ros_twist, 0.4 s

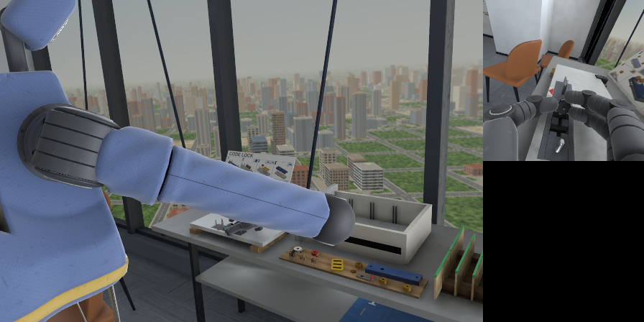R 767 199 67, -11 93 -36, 97 18 18, 12, tips 0 -20 159, 15 10 158, -15 20 161. Base. Camera -163 -959 684, 64 73 -23, 74 -67 -8

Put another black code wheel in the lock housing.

twist: {linear: {x: 0.002, y: -0.002, z: 0.003}, angular: {x: 0.23, y: 0.00, z: 0.01}}
gripper: {position: 0.000}
thumb: {thumb_x: 0.000, thumb_y: -0.004, thumb_z: 0.003}
index: {index_x: 0.000, index_y: 0.003, index_z: 0.003}
middle: {middle_x: 0.000, middle_y: 0.003, middle_z: -0.002}
cmd_vel: {linear: {x: 0.000, y: 0.000}, angular: {z: 0.000}}
